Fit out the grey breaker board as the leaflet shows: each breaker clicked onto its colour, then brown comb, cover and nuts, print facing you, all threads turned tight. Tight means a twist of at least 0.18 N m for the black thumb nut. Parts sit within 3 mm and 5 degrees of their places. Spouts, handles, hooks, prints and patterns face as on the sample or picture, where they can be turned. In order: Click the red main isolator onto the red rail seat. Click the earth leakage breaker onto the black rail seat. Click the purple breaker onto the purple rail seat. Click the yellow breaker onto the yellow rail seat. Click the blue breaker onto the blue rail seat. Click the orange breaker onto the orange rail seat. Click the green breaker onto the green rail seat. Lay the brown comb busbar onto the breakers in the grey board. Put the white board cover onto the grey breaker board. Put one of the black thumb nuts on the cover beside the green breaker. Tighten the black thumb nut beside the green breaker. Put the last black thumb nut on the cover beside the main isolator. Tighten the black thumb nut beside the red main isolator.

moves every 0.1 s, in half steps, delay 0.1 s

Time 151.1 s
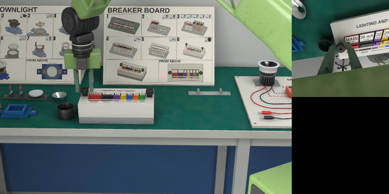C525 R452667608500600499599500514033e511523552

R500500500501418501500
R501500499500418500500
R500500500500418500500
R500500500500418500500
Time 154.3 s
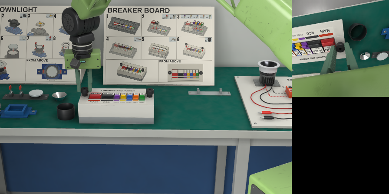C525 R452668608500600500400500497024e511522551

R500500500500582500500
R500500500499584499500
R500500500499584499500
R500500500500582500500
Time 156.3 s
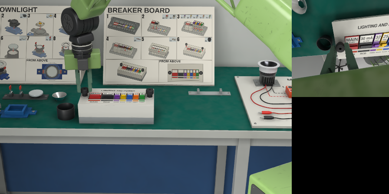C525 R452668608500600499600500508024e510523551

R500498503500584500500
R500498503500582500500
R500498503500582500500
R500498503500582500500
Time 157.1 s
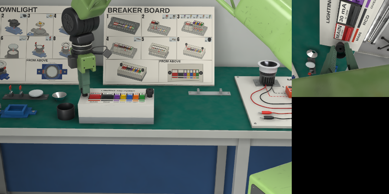C525 R452668608500600499539500408024e511523551

R500498503500582500500
R501498501500582500500
R501498501500582500500
R501498501500578500500
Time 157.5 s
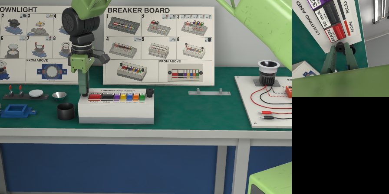C525 R452668608499600500479500402024e511522551

R501498501500548500500
R501498501500518500500
hold
hold
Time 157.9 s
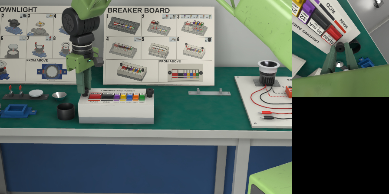C525 R452668608499600500451500413024e511522551

R500498500500478500510
R500498500500454500509
R500498500500436500500
R500500500500424500500
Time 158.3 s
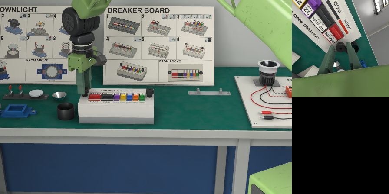C525 R452667608499600500471500404033e511522551

R500500500500418500500
R500500500500416500500
R500500500500418500500
R500500500500418500500
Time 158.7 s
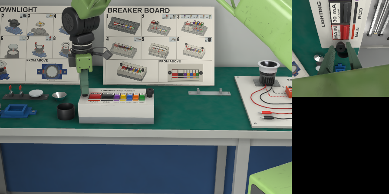C525 R452667608499600500531500405033e511522551

R500500500500418500500
R500500500500416500500
R500500500500416500500
R500500500500418500500
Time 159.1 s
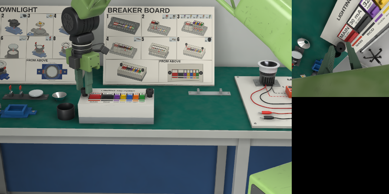C525 R452667608500600499581500441033e511523551

R501500499500418500500
R501500499500418500500
R500500500500418500500
R499500501500418500500
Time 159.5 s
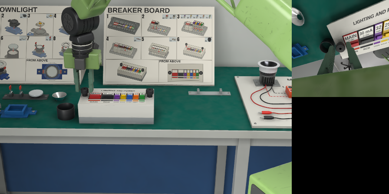C525 R452667608500600499600500498033e511523551

R500500500500418500500
R500500500500416500500
R500500500500416500500
R500500500500418500500
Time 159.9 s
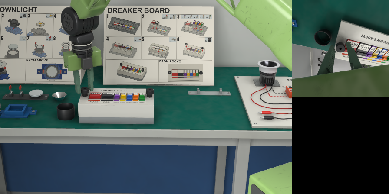C525 R452667608500600500582500557033e510523551

R500500500500418500500
R500500500500418500500
R500500500500418500500
R500500500500418500500
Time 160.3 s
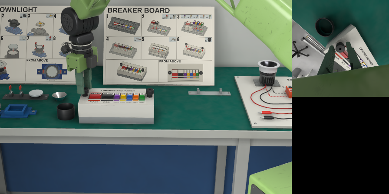C525 R452668608501600500534500594033e510523551

R500500500500416500500
R500500500500416500500
R500500500500418500500
R500500500500418500500
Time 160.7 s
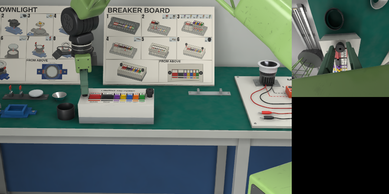C525 R452667608500600500473500596033e510523551

R500500500500418500500
R500500500500418500500
R500500500500418500500
R500500500500416500500
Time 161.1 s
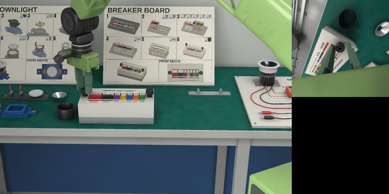C525 R452667608500600500423500563033e510522551

R500500500500416500500
R500500500500418500500
R500500500500418500500
R500500500500418500500
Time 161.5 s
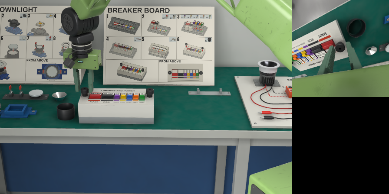C525 R452668608500600500400500506033e510522551

R500500500500418500500
R500500500500424500500
R500500500500452500500
R500500500500482500500
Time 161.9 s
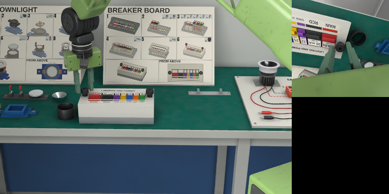C525 R452667608500600500413500452033e511522551

hold
hold
R500500500500522500481
R500500500500544500500
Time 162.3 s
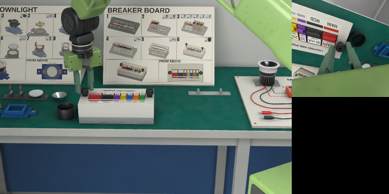C525 R452667608500600500413500450033e511522551

R500500500500562500500
R500500500500576500500
R500500500500582500500
R500500500500582500500
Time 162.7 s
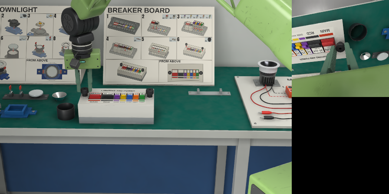C525 R452668608500600500400500497024e511522551

R500500500500582500500
R500500500500582500500
R500500500500584500500
R500500500500584500500
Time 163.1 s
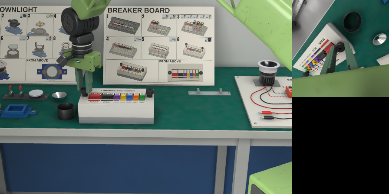C525 R452668608500600500417500556024e510523551

R499500501500582500500
R499500501500582500500
R499498501500582500500
R499498501500582500500
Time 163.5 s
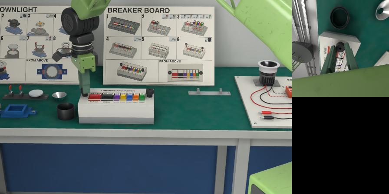C525 R452668608500600500465500594024e510523551

R499498501500584500500
R499498501500584500500
R499498501500582500500
R499498501500582500500
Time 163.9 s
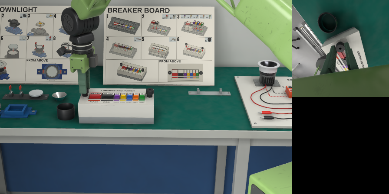C525 R452668608500600500526500597024e511523551

R499498501500582500500
R499498501500582500500
R499498501500584500500
R499498501500584500500
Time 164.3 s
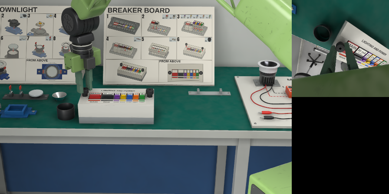C525 R452668608500600500577500564024e511523551

R499498501500582500500
R499498501500582500500
R500498503500582500500
R500498503500582500500
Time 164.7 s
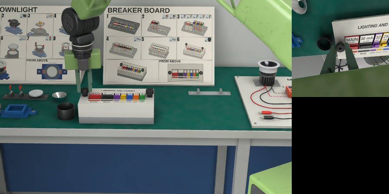C525 R452668608500600500600500507024e511523551

R500498503500584500500
R499498501500584500500
R500498503500582500500
R500498503500582500500
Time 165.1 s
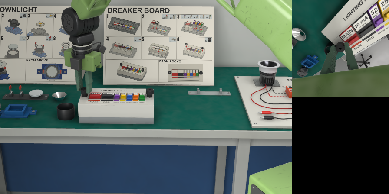C525 R452668608500600500585500448024e511523551

R500498503500582500500
R500498503500582500500
R500498503500584500500
R500498503500584500500
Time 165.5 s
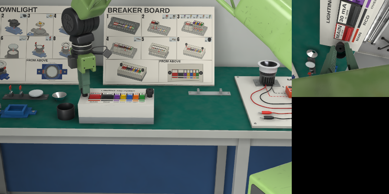C525 R452668608500600500540500408024e511522551

R501498501500582500500
R501498501500582500500
R501498501500582500500
R501498501500578500500
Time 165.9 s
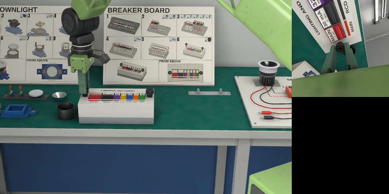C525 R452668608500600500479500402024e511522551

R501498501500550500500
hold
hold
hold
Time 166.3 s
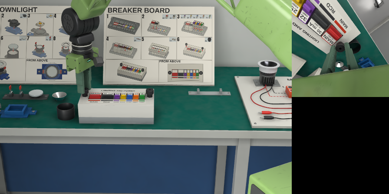C525 R452668608500600500451500413024e511522551

R500498500500480500510
R500498500500458500508
R501498501500438500500
R500500500500428500500
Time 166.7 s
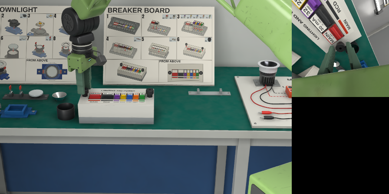C525 R452667608500600500470500405032e511522551

R500500500500422500500
R500500500500422500500
R500500500500422500500
R500500500500422500500
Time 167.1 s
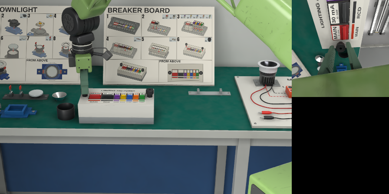C525 R452667608500600500527500404032e511522551

R500500500500422500500
R500500500500422500500
R500500500500422500500
R500500500500422500500
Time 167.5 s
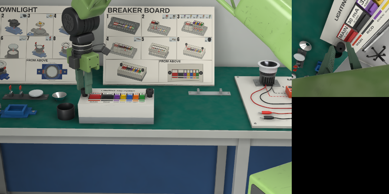C525 R452667608500600500576500434032e511522551

R500500500500422500500
R500500500500422500500
R500500500500422500500
R500500500500422500500
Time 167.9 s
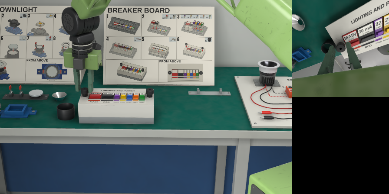C525 R452667608500600500599500487032e511522551

R500500500500420500500
R500500500500420500500
R500500500500422500500
R501500499500422500500
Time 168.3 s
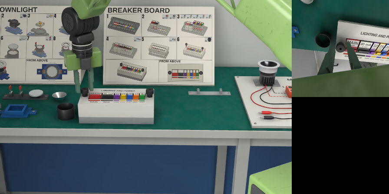C525 R452667608500600499589500545032e511523551

R501500499500422500500
R500500500500422500500
R499500501500422500500
R500500500500428500500
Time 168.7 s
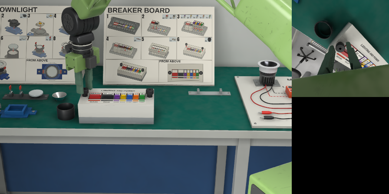C525 R452668608500600499550501587032e511523551

R500500500500454500500
hold
hold
hold
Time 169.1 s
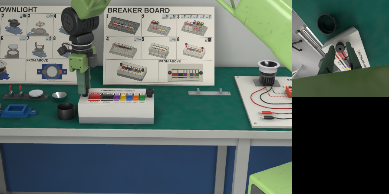C525 R452668608500600499524501597032e511523551

R500500500500520500482
R500500500500542500500
R500500500500560500500
R500500500500572500500
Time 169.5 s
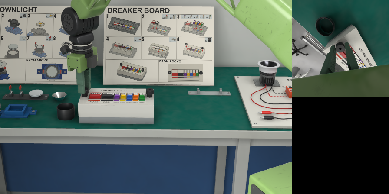C525 R452668608500600499543501590025e511523551

R500498500500580500500
R500498500500580500500
R500498500500580500500
R500498500500580500500
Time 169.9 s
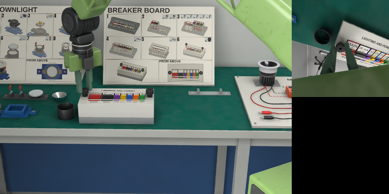C525 R452668608500600499586501551024e511523551

R500498500500578500500
R500498500500578500500
R500498500499580499500
R500498500499578499500
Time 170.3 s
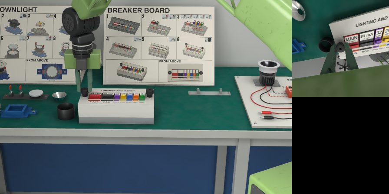C525 R452668608499600500600500494024e511522551

R500498500500568500500
R500498500500556500500
R500498500499546499500
R500498500499542499500
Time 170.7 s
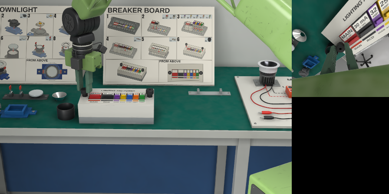C525 R452668608499600500586500449024e511522551

R500498500500540500500
R500498500499538499500
R499498501499528499500
R499498501499520499500
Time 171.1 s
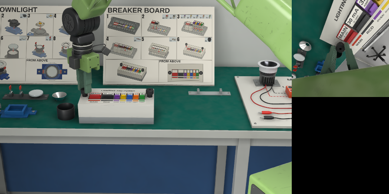C525 R452668608499600500569500427024e511522551

R500500500500498500500
hold
hold
hold
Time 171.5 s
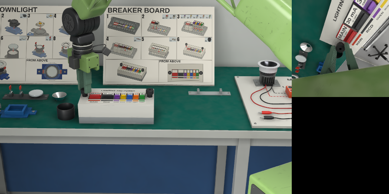C525 R452668608499600500567500426024e511522551

hold
R500500500500516500500
R500500500500534500500
R500500500500540500500
R500500500500536500500
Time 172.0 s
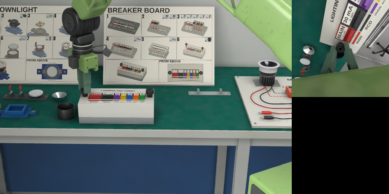C525 R452668608499600500556500417024e511522551

R500500500500524500500
hold
hold
R500498500500504500520
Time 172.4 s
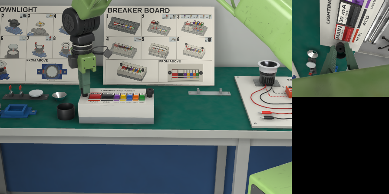C525 R452668608499600500546500411024e511522551

R500496500
R500486500
R500472500
R500452500
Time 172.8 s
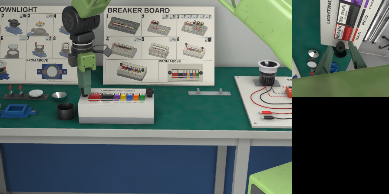C525 R452666608499600500544500410044e511521551

R500434500
R500424500
R500424500
R500436500
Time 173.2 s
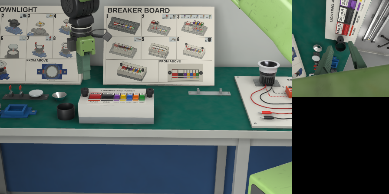C525 R452651608499600500544500410044e514514548

R500452500
R500474500
R500492500
R500500500
